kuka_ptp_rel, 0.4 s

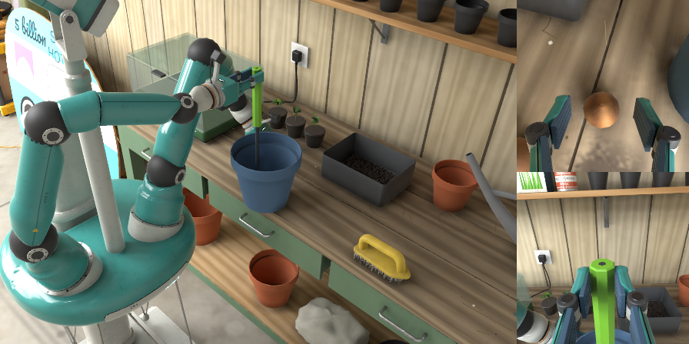R joints -70 31 93 121 23 49, 218 390 1337, -1 100 0, 100 1 0, 23. L joints 104 6 124 66 54 38, 139 579 942, 66 16 -73, 24 -97 0, 64. Torso joints 537. Camera 1077 -462 1938, -56 57 -60, 71 70 0

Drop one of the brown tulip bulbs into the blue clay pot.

R: GRIP(12.1)
L: PTP_REL {A1 -1.57, A2 1.99, A3 0.26, A4 2.30, A5 -1.94, A6 -2.06}
